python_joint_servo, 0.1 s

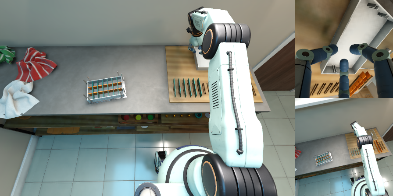R joints 4 64 49 -24 58 101, 687 -135 83, 6 -36 -93, -5 -93 36, 26, tips 0 -21 146, 18 10 146, -18 11 146. Torso joints 308. Base. Camera 32 209 739, 43 -1 -90, -1 -100 0
arm.servo_j([0.065, 1.122, 0.860, -0.423, 1.015, 1.763])
arm.gripper.move(0.026)
arm.move_thumb(0.000, -0.021, 0.146)
arm.move_index(0.018, 0.010, 0.146)
arm.move_middle(-0.018, 0.011, 0.146)
torso.move(0.308)
base.move(0.000, 0.000, 0.000)

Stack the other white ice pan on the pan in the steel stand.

arm.servo_j([0.065, 1.123, 0.879, -0.427, 0.988, 1.770])
arm.gripper.move(0.025)
arm.move_middle(-0.018, 0.011, 0.147)
